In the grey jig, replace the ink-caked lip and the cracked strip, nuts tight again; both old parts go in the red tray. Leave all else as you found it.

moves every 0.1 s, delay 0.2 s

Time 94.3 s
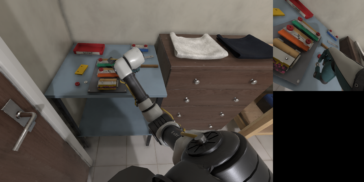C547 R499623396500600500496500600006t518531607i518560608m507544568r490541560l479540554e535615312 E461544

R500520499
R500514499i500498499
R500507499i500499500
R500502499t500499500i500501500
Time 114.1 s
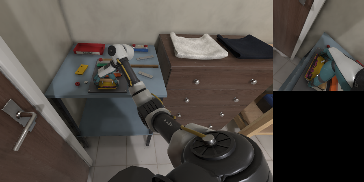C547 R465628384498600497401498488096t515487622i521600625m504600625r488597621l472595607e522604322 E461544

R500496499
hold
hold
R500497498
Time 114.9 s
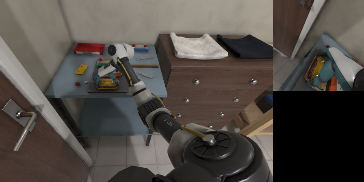C547 R466627384498600497401497488096t515487622i521600625m504600625r488597621l472595607e522604322 E461544

R500496499
hold
hold
R500497498
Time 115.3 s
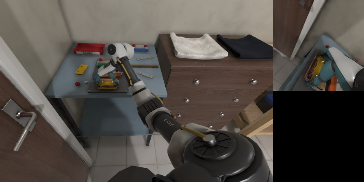C547 R465626384498600497401497488096t515487623i521600625m504599626r488597621l472595607e522603323 E461544

hold
R500497498
R500497499
R500496499
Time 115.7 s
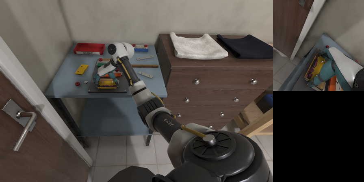C547 R465626384498600497401497488096t515487623i521600625m504599626r488597621l472595607e522603323 E461544

hold
hold
R500497498
R500496498
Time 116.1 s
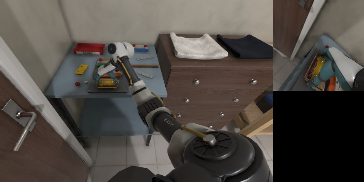C547 R465625384498600497401497488096t515487623i521600625m504599626r488597621l472595607e522603323 E461544

hold
R500497499
R500497499
R500497499
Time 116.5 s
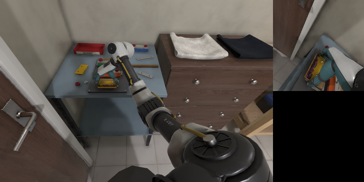C547 R465625384498600497401497488096t515487623i521600625m504599626r488597621l472595607e522603323 E461544

R500497499
R500496498
hold
R500497498
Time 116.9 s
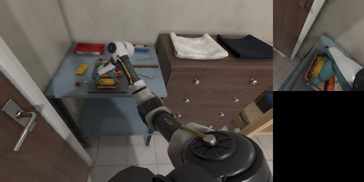C547 R466625384498600497401497488096t515487623i521600625m504599626r488597621l472595607e522603323 E461544

R500497499
hold
hold
hold
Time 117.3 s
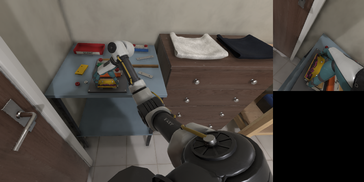C547 R466624384498600497401497488096t515487623i521600625m504599626r488597621l472595607e522603323 E461544

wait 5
R500497498
hold
R500496499
hold
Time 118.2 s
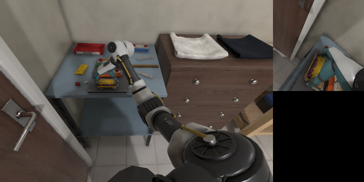C547 R466624384498600497401497488096t515487623i521600625m504599626r488597621l472595607e522603323 E461544

hold
R500497498
R500496498
hold
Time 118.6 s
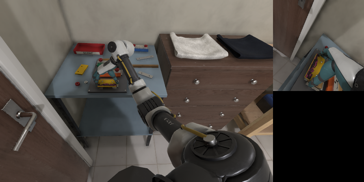C547 R466623384498600497401497488096t515487623i521600625m504599626r488597621l472595607e522602323 E461544

R499496499
hold
hold
R500497498
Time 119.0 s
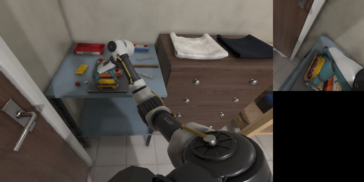C547 R465623384498600497401497488096t515487623i521600625m504599626r488597621l472595607e522602324 E461544

hold
R500496499
hold
R500496499
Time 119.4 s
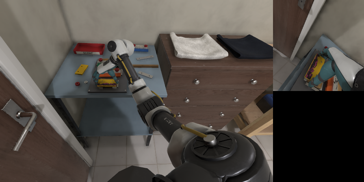C547 R465622384498600497401497488096t515487623i521600625m504599626r488597621l472595607e522602324 E461544

hold
hold
R500497498
R500496498
hold
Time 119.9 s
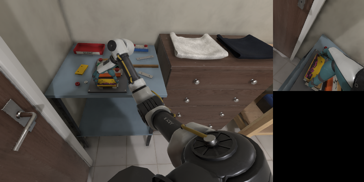C547 R465622384498600497401497488096t515487623i521600625m504599626r488597621l472595607e521602324 E461544

R500496499
hold
R500497499
R500497499
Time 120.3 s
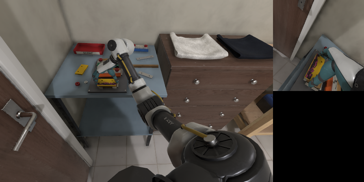C547 R465621384498600497401497488096t515487623i521600625m504599626r488597621l472595607e522602324 E461544

hold
R500497498
R500496498
hold
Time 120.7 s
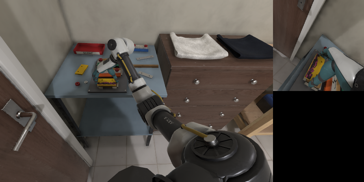C547 R465621384498600497401497488096t515487623i521600625m504599626r488597621l472595607e521601324 E461544

hold
R500497499
hold
hold
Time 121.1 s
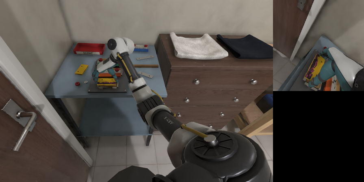C547 R466620384498600497401497488096t515487623i521600625m504599626r488597621l472595607e521601324 E461544

R500498498
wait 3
R500496498
R501493499
R504488501500501500500
